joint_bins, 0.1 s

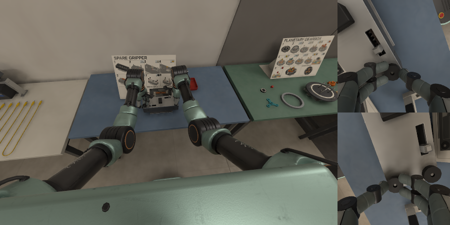R joints 40 -15 57 -11 -98 22, 611 -106 895, 0 0 -100, 97 -24 0, 15, tips 0 -16 144, 12 16 146, -12 16 146. L joints 40 -15 57 -11 -98 -23, 610 105 894, 0 0 -100, -85 52 0, 15, tips 0 16 145, 12 -16 146, -12 -15 146. Torso joints 781. Base. Camera 126 -7 1530, 54 -5 -84, -10 -100 0

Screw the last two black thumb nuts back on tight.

129 128 127 128 128 171 0 128 128 128 128 128 128 128 128 128 128 128 128 128 128 84 0 128 128 128 128 128 128 128 128 128 128 128 128 128
